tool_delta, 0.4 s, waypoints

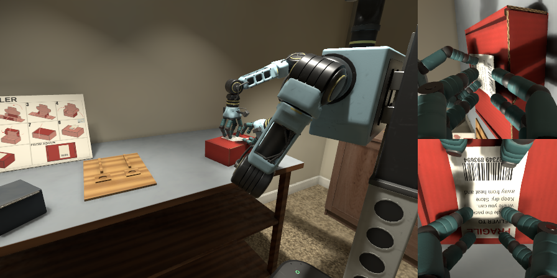R 111 290 990, -1 100 1, -73 0 -69, 32, tips 19 -25 131, 19 24 131, -19 23 131, -19 -23 131. L 177 277 919, -47 51 72, 28 86 -43, 14, tips 19 12 131, 19 -18 131, -19 -19 131, -19 12 130. Base. Camera 385, 1 30 95, 100 -2 0

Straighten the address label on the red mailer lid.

R500499506500501500501t500500500i500501501m500504501r500496501 L501506491500500500503t500501500i500498500m500500500r500501501 B500500500
